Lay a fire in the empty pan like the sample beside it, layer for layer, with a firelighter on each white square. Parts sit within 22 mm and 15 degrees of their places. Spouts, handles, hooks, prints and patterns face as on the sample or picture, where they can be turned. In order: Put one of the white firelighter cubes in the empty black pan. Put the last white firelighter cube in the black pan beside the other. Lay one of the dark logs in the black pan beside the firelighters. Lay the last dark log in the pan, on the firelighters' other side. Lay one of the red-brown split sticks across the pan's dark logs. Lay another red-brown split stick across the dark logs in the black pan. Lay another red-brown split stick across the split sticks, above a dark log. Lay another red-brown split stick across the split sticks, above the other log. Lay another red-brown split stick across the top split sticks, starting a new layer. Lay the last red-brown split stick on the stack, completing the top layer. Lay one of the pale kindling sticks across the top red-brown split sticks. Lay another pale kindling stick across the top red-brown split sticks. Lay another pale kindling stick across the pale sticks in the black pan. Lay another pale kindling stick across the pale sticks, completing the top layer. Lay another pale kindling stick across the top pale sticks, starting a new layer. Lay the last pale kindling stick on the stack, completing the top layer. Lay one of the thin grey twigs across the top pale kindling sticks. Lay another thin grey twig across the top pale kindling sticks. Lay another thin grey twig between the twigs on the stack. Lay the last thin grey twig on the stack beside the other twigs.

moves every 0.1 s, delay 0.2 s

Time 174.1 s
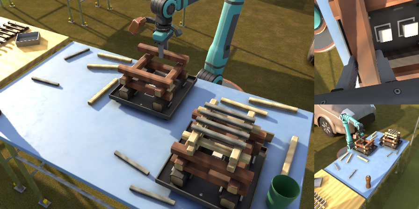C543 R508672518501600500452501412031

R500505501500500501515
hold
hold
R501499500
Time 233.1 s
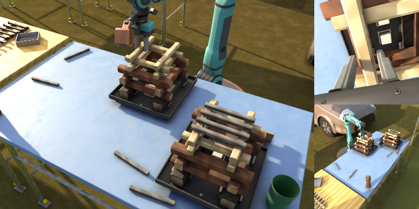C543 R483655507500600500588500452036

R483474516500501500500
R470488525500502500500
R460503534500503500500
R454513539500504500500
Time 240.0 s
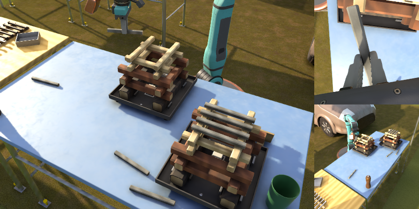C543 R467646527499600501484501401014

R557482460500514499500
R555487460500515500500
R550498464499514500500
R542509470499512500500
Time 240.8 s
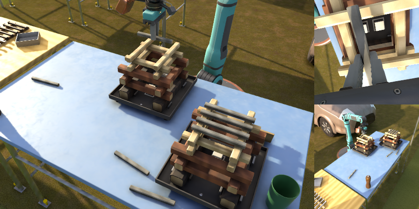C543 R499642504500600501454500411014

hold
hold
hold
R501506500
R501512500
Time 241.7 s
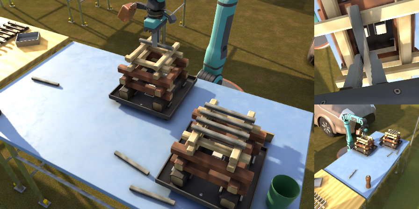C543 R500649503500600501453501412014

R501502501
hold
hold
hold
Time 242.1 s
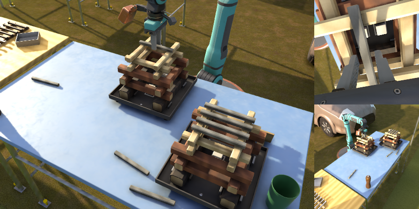C543 R500651504500600500453500412029

hold
R500489500
R500477498
R499463490500501500500
R499457480
R497465462500502500500
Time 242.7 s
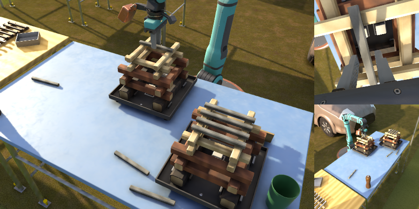C543 R499649503500600500453500412029

R495480447500502500506
R494497435500502500500
R494509431500502500500
R494517431500502500500
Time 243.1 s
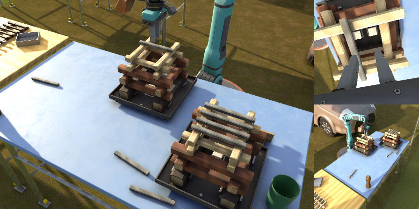C543 R498637493500600500451500413032

R494521433500502500500
R494524434500502500500
R494525434499502500500
R494527434499502500500
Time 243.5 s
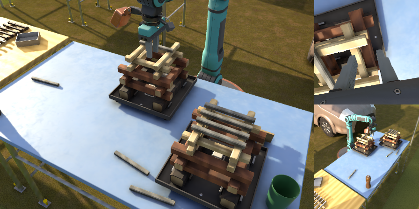C543 R496641469500600501449501414035

R494528435499502500500
R494529436499502500500
R494530437499502500500
R494532437499502500500
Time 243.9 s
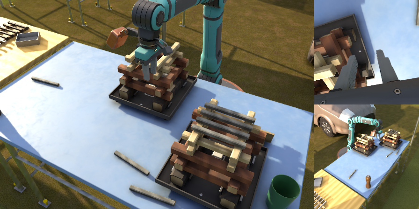C543 R494651446500600501447501415035

R494533438500502500500
R495535438500502500500
R495536440500502500500
R495538442499503500500
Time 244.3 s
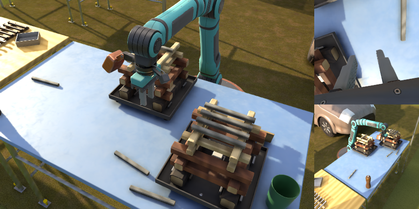C543 R491662425500600501445500416035

R495541444
R495546448499502500500
R495551454499502500500
R497555464499502500500
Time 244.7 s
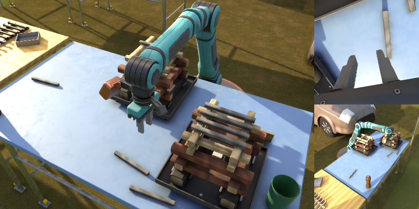C543 R490675404500600501443501418035

R498556475500502500500
R499547486
R499535494
R500519499499501500500
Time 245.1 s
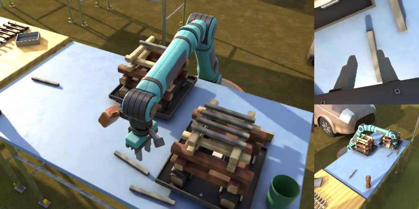C543 R488693390500600501441501419035

hold
hold
hold
R500511500
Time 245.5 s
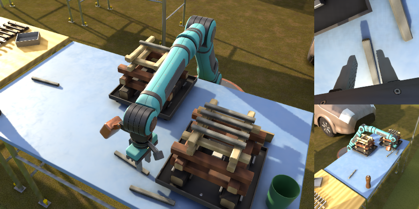C543 R488703389500600500440501420035

R499521499
R499525499
R499519499
R500510501
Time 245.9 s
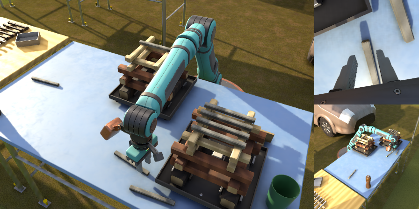C543 R488706388500600500440500420035

hold
hold
R501499500500500500475
hold
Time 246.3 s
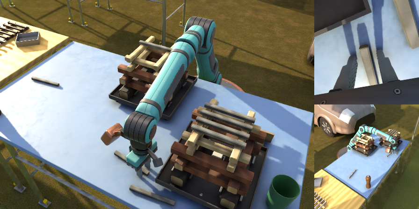C543 R488711388500600500440500420035

hold
R500498501
R500497501
R500488501500500500495
R501476503
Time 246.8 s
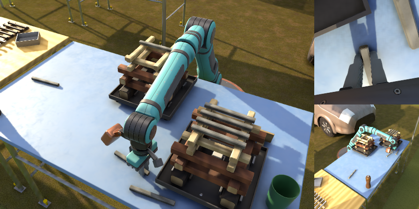C543 R488712388500600500440501420014

R502459507500499500500
R503446514500498500500
R504438524
R506439534500498500500
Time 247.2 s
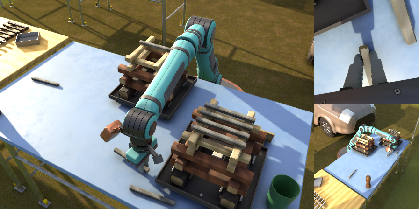C543 R488705389501600501440501420014

R508444543500498500500
R510448550500497500500
R511453554500497500500
R511456557500497500500
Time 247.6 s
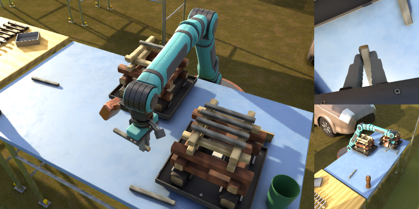C543 R489685398500600500442500419014

R510459558
R511461560501498500500
R511462561501497500500
R512463561
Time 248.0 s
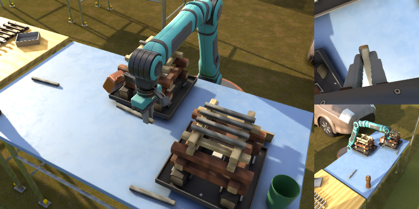C543 R493670417500600500445500417014

R511464562500497500500
R512466562500497500500
R512467563
R512468564501498500500
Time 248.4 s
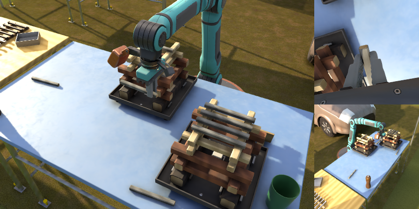C543 R496658438501600500447500415014

R512470565501498501500
R512472564501497501500
R512479561500497500500
R511488555
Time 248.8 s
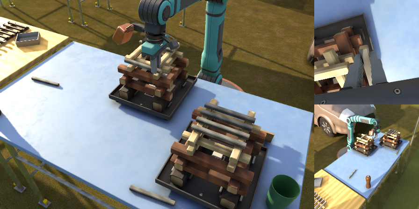C543 R500648459501600500450500414014

R508501540
R505510524501499500500
R502510511
R501506504
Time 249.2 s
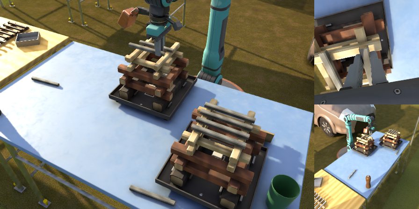C543 R503643478501600500452500412014

hold
hold
hold
R501505501
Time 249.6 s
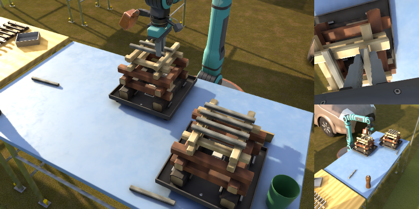C543 R504646480501600501453501412014

R501512501
R501514501
R500511501
R500507501
